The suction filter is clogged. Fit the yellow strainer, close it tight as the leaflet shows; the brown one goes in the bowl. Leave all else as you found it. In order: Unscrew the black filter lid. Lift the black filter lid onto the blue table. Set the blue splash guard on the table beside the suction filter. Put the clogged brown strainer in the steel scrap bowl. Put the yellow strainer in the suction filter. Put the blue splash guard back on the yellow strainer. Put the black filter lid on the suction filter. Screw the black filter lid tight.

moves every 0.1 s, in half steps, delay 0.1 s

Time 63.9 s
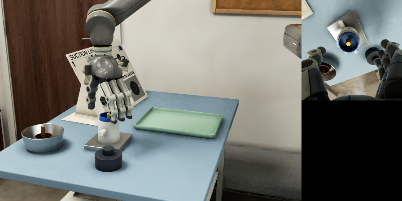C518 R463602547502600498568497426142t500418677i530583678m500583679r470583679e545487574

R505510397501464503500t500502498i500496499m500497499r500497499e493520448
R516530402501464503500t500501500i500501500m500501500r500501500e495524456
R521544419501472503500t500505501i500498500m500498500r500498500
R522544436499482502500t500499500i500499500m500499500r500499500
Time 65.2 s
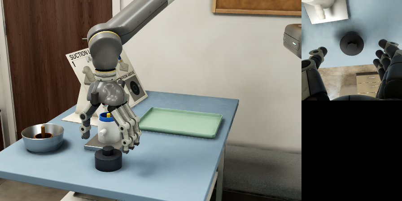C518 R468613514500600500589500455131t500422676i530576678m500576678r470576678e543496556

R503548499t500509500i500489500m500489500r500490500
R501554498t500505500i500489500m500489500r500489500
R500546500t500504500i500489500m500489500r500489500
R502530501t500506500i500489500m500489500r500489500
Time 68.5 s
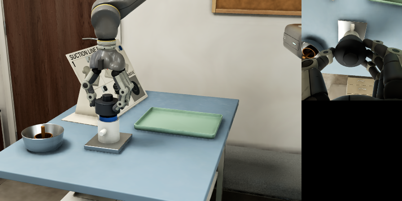C518 R465598554500600500597500475075t500447675i530535677m500545678r470535677e547482582

R502510501
R502522501
R502526501e494520506
R500524500
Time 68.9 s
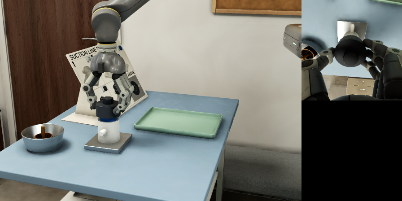C518 R465602554500600500597500475075t500447675i530535677m500545678r470535677e547483581

R502522501
R500516500
hold
R502502501
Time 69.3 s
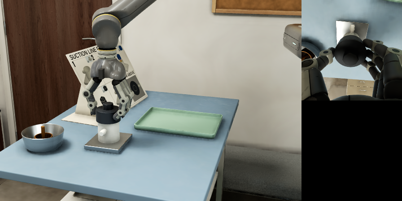C518 R465606554500600500597500475075t500447675i530535677m500545678r470535677e546486582

hold
hold
R500502500500512500500
R500502500500530500500
R500502500499550502500
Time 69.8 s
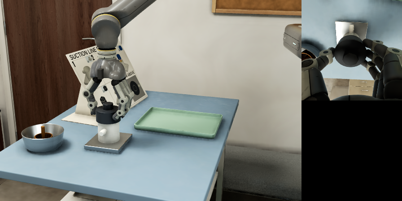C518 R465606554501600500595499469075t500447675i530535677m500545678r470535677e546487582

R500502500499566502500
R498502499500584500500
R498502499500596500500
R498504499502602501500
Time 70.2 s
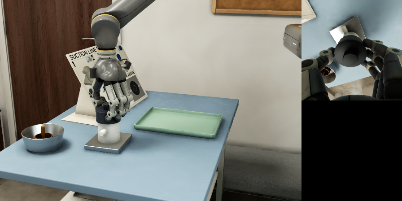C518 R465606554501600500564499423075t500447675i530535677m500545678r470535677e546486579

R498504499502602501500
R498502499500602500500
R497504501500602500500
R497504501502604501500
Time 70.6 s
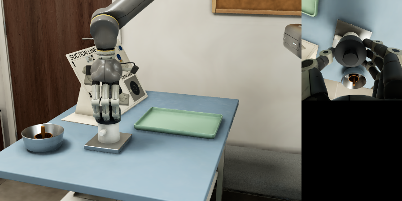C518 R465606553501600499490499401074t500447675i530535677m500545678r470535677e546484574

R497504501502606501500
R499504504502606501500
R499504504502606501500
R499504504500606500500
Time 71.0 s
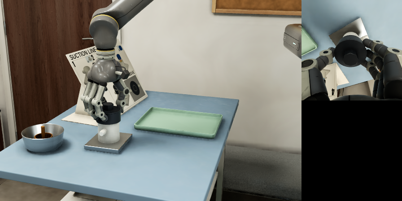C518 R464606554500600500420500439074t500447675i530535677m500545678r470535677e546483569

R499504504500606500500
R501504504503606499500
R501504504503608499500
R501504503500608500500
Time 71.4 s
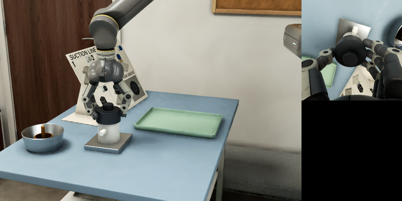C518 R464606554500600500402500518074t500447675i530535677m500545678r470535677e546482563

R501504503500606500500e500502479
R503504503501606498500
R503504503501606498500
R503504503500606500500r500488498
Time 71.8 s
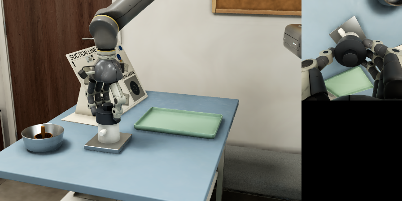C518 R464606555500600500447500585074t500447675i530535677m500545678r470535677e547482557

R504504501500606500500
R504504501499606497500
R502504501498606499500
R503504499500608500500
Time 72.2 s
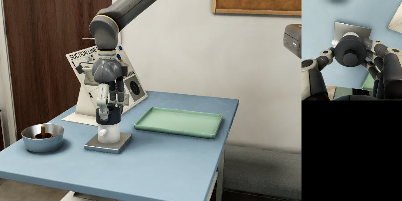C518 R465606555500600500526500597074t500447675i530535677m500545678r470535677e547483550

R503504499500608500500
R503504499500606500500
R503504499500606500500
R501504498500606500500
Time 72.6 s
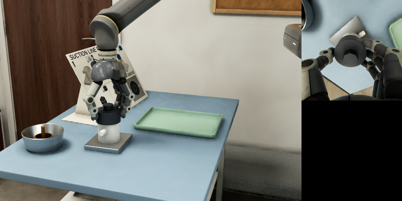C518 R466607554500600501589500546074t500447675i530535677m500545678r470535677e549485542

R501504498499606502500
R500504500499594502500
R500504500500576500500
R500504500500546500500
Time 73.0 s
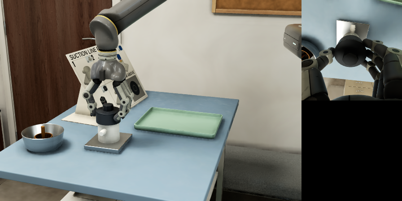C518 R466607554500600500596500472074t500447675i530535677m500545678r470535678e550489535

R499504502499516502500
hold
R499504502500500500500
hold
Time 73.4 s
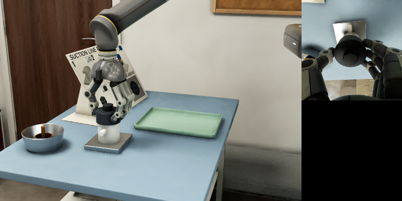C518 R465607554500600500591500459074t500447675i530535677m500545678r470535678e550490534

hold
R502502501t500524497i500491498m500481497r500489498
Rt500511499i500496499m500491499r500495499
Rt500499500i500501500m500501500r500501500e501508490
R499504502500498500500t500498500i500502500m500502500r500502500
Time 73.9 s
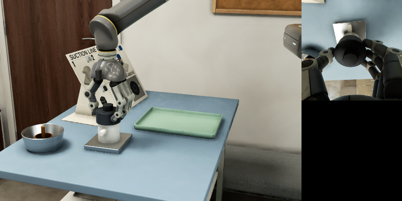C518 R466607554500600500591500459075t500446675i530535677m500545678r470535678e550490534

R499504502500494500500t500498500i500503500m500503500r500503500
R499504502500486500500t500497500i500504500m500504500r500504500
R499502502500470500500t500491500i500516501m500509500r500516500
R500500500500452500500t500491500i500518501m500509500r500520500
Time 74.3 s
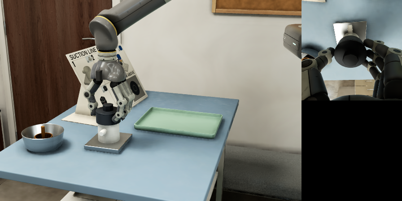C518 R465607554500600500593499464081t500444675i530538677m500549678r470538678e550492533

R499498502499432502500t500496500r500515500
R499498504499416502500t500501500i500507500
R499498502500404500500t500504500i500503500m500501500
R499500502500398500500i500502500
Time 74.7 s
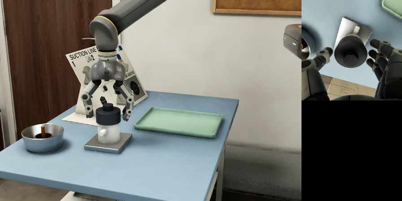C518 R465607554500600500599500513096t500437676i530555678m500557678r470556678e549488537

R497500501500394500500
R497500501500394500500
R500500500500394500500
R500498500500394500500
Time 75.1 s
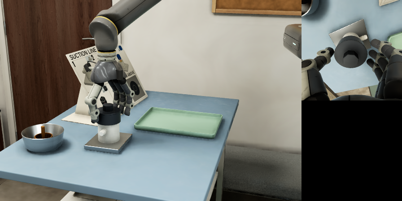C518 R465607555500600500558500581093t500440676i530557678m500557678r470557678e548486544

R500498500498396499500
R497500501498394499500
R497500501500394500500
R498500499500394500500
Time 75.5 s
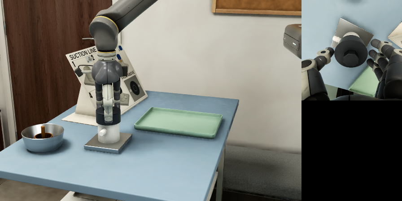C518 R465607555500600500479500598093t500440676i530557678m500557678r470557678e547484551

R501498498500396500500
R500498500500396500500
R500500500498394499500
R500502500498394499500
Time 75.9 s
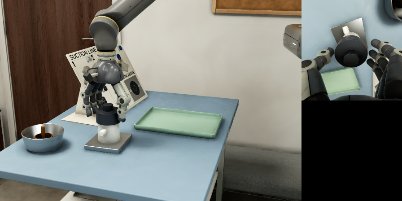C518 R464607555500600500414499551093t500440676i530557678m500557678r470557678e547482557

R500500500500394500500
R501500498500396500500
R501500498500396500500
R501500498500394500500
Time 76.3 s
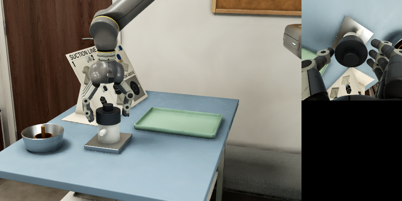C518 R464607554500600500404500471093t500440676i530557678m500557678r470557678e546483564

R502500501500394500500
R503500499500396500500
R500500500500396500500
R500500500500398500500
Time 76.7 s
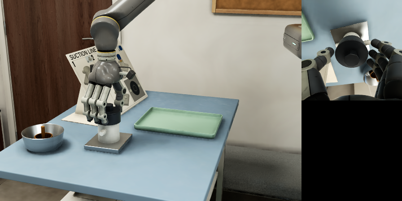C518 R465607554500600500456500410093t500440676i530557678m500557678r470557678e546484570

R502500501500400500500
R502500501500400500500
R502500501500400500500
R502500501500400500500
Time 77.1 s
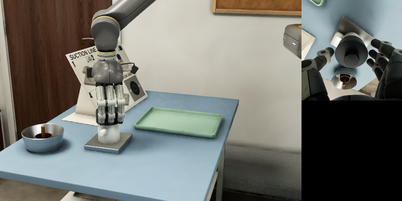C518 R465607554500600500533500406093t500440676i530557678m500557678r470557678e546485575

R500500500500410500500e501510523
R499500502500428500500
R500500500500456500500
R500500500500484500500
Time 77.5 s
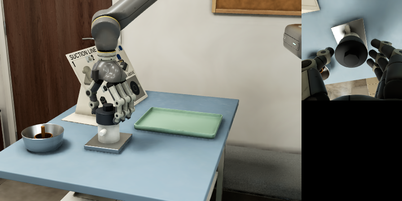C518 R465607554500600500586500448093t500440676i530557678m500557678r470557678e546487580

hold
hold
Rt500506500i500494500m500494500r500494500
Rt500512500i500488500m500488500r500488500
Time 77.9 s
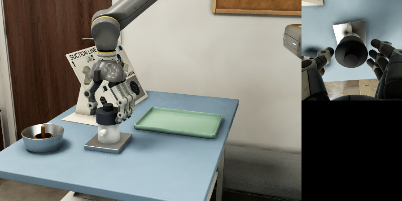C518 R465607554500600500589500454093t500441676i530557678m500557678r470556678e546487580

Ri500488500m500488500r500488500
Rt500512500i500488500m500488500r500488500
Rt500499500i500488500m500501500r500488500
Ri500488500r500488500
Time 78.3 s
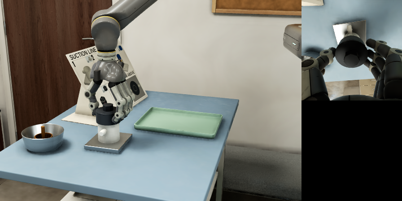C518 R465607554500600500589500454076t500449676i530543678m500548678r470542678e546487580

Rt500507500i500500499m500496500r500500499
Rt500520498i500499499m500490499r500498499
Rt500529495i500494498m500485498r500493498
Ri500491498r500490498
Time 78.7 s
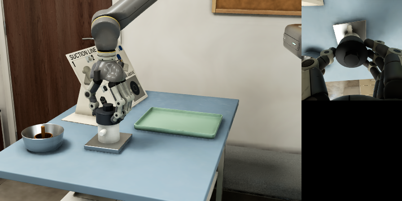C518 R465607554500600500589500454075t500450676i530539678m500549678r470540678e546487580

R503500499500504500500t500528495i500488498m500482498r500487498
R503500499500514500500m500481498
R503500499500530500500
R503502499500552500500t500527494
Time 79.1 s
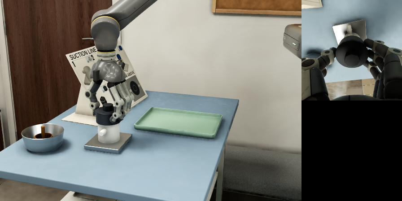C518 R465607554500600500585500447074t500451676i530538677m500549678r470540678e546487580

R503502499500572500500
R501502498500588500500
R501502498500598500500
R501502498500600500500
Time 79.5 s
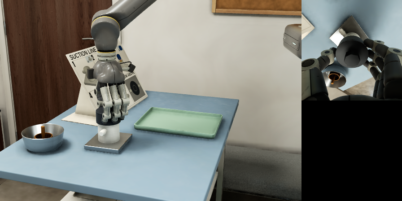C518 R465607554500600500541500409074t500451676i530538677m500549678r470540678e546486577

R499502497500600500500
R499504497500602500500
R499504497502602501500e497500482
R496504499501600498500
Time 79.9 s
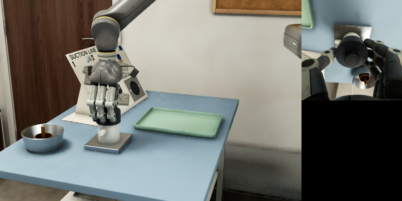C518 R465607554500600500464500407074t500451676i530538677m500549678r470539678e546484572

R496504499500600500500
R496504501502602501500
R497504501500602500500
R497506501500600500500
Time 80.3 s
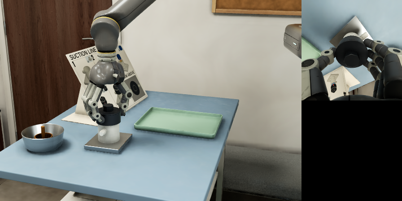C518 R465608554500600500408500460074t500451676i530537677m500548678r470539678e546484568

R497506503501600498500
R497506503501600498500
R497506503500602500500
R499506504500602500500
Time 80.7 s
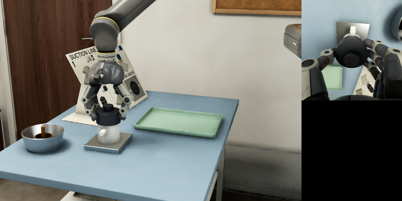C518 R465608554500600500407500536074t500450676i530537677m500548678r470539678e546483562

R499506504501600498500
R499506504501600498500
R501506504501602498500
R501506504500602500500
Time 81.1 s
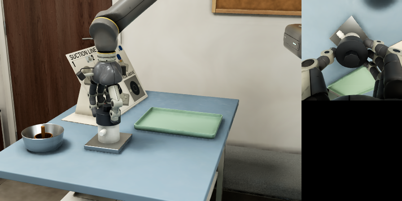C518 R465608554500600500460500592074t500451676i530537677m500548678r470539678e546483555

R501506504500600500500
R503506505500600500500
R503506505500602500500
R503506505498602499500
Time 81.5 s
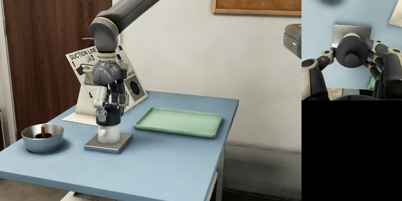C518 R465608554500600500537500593074t500450676i530537677m500548678r470539678e547484548

R503506503498600499500
R503506503500600500500
R503506503500598500500
R504506501500586500500
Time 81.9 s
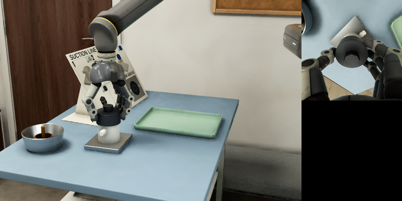C518 R465608554500600500592500540074t500450676i530537677m500548678r470539678e548487541

R504506501500572500500i500491499r500489498
R504506501500556500500
R504506501500542500500
R504506501500532500500
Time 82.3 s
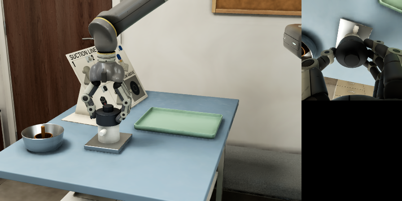C518 R465608554500600500600500490074t500451676i530537678m500548678r470539678e549490537

R504506501500526500500
R502506501500520500500
R502506501500518500500
R504506501500516500500
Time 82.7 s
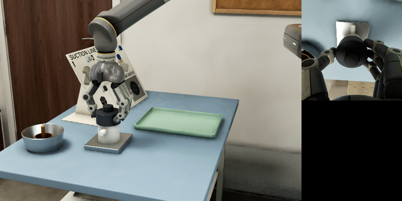C518 R465608554500600500596500472074t500451675i530537678m500548678r470539678e549491535

R502506501500516500500
R502506501500516500500
R504506499500516500500
R500500500500498500500
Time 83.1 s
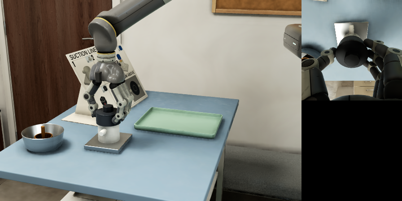C518 R465608554500600500593500463074t500451675i530537678m500548678r470539678e549492535

hold
hold
hold
hold
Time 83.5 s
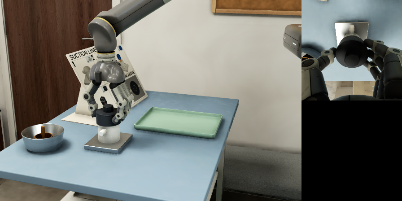C518 R465608554501600500594499465074t500451675i530538678m500549678r470539678e549492535

Rt500521497i500492499m500486499r500491499
R500498500t500507500i500497500m500495500r500497500
Rt500499500i500501500m500501500r500501500
R500496500t500498500i500502500m500502500r500502500
Rt500497500i500503500m500503500r500503500
R500494500t500496500i500504500m500504500r500504500
R500478500t500488500i500520500m500511500r500518500
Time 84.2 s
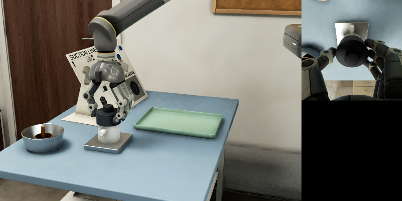C518 R465608554501600500594499465080t500448676i530541678m500552679r470542678e549492535

R502460501t500481500i500528499m500518500r500524500
R504432501t500477500i500530499m500524499r500526499
R510410503t500482500i500520499r500520500
R528398504m500508499r500512500
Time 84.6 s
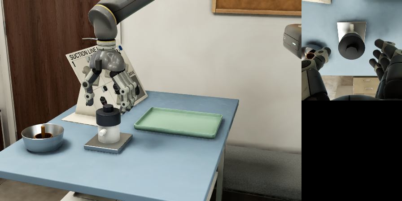C518 R465596554500600500594500465121t500428676i530570678m500573679r470568678e551486534

R549400505m500501500
R561420504i500501500
R562442502
R549464498t500499500
